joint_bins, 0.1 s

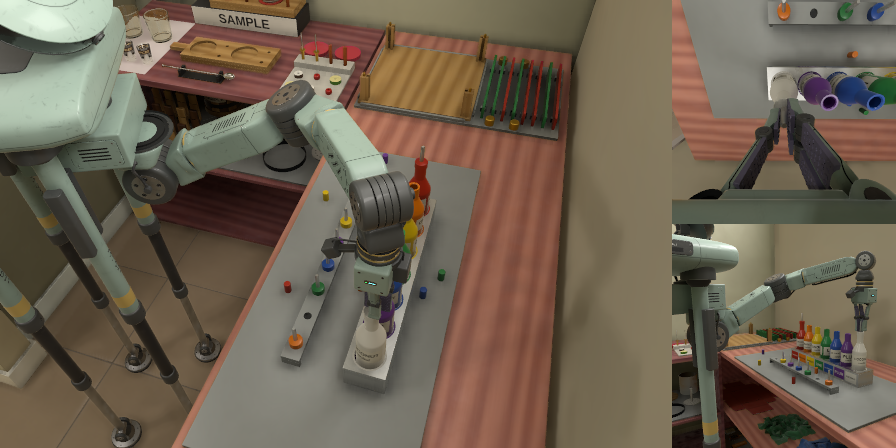R joints 6 116 85 69 67 103 125, 641 -402 238, 0 0 -100, 40 91 0, 7. Torso joints 609. Base. Camera 554 -883 981, 4 67 -74, 99 -10 -4

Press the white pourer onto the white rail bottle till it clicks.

128 127 128 129 128 127 127 0 128 128 128 128
